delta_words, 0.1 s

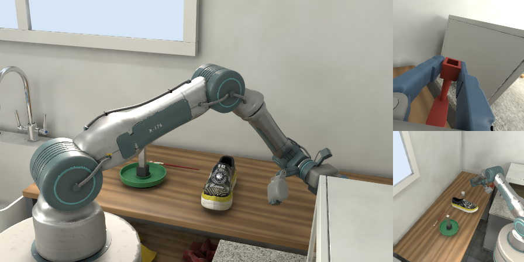R 414 532 912, 48 8 -87, -88 -2 -48, 31. Base. Camera 692, 1 36 93, 100 -3 0

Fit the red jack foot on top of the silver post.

R right 2 down 1 tipaway 0 close 31 B496507500
